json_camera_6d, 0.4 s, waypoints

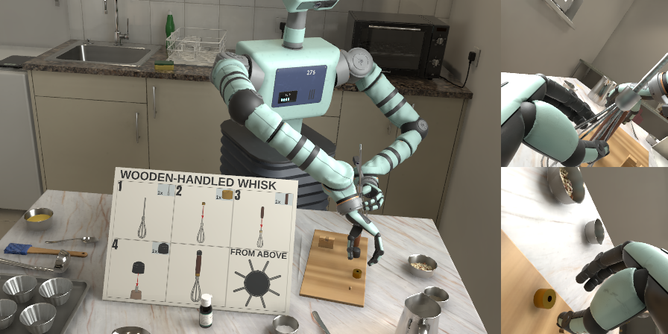R 270 222 1270, -22 98 3, 91 21 -35, 36, tips 13 15 105, 18 63 105, 3 64 105. L 315 104 1481, -69 37 -63, -72 -22 66, 23, tips 13 -19 104, 18 -53 105, 4 -56 105. Base. Camera 1582, 5 -91 -42
{"right": {"position": [0.270, 0.222, 1.270], "rotation": [0.343, 0.052, 0.938, 0.914, 0.212, -0.346], "gripper": 0.036, "thumb": [0.013, 0.015, 0.105], "index": [0.018, 0.063, 0.105], "middle": [0.003, 0.064, 0.105]}, "left": {"position": [0.315, 0.104, 1.481], "rotation": [-0.100, -0.903, -0.418, -0.720, -0.224, 0.657], "gripper": 0.023, "thumb": [0.013, -0.019, 0.104], "index": [0.018, -0.053, 0.105], "middle": [0.004, -0.056, 0.105]}, "base": [0.000, 0.000, 0.000]}

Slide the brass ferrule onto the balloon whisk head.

{"right": {"position": [0.270, 0.221, 1.270], "rotation": [0.344, 0.052, 0.938, 0.914, 0.212, -0.346], "gripper": 0.037, "thumb": [0.013, 0.014, 0.105], "index": [0.018, 0.064, 0.105], "middle": [0.003, 0.064, 0.105]}, "left": {"position": [0.315, 0.103, 1.480], "rotation": [-0.100, -0.903, -0.417, -0.720, -0.224, 0.657], "gripper": 0.007, "thumb": [0.016, -0.033, 0.100], "index": [0.017, -0.045, 0.103], "middle": [0.004, -0.049, 0.102]}, "base": [0.000, 0.000, 0.000]}
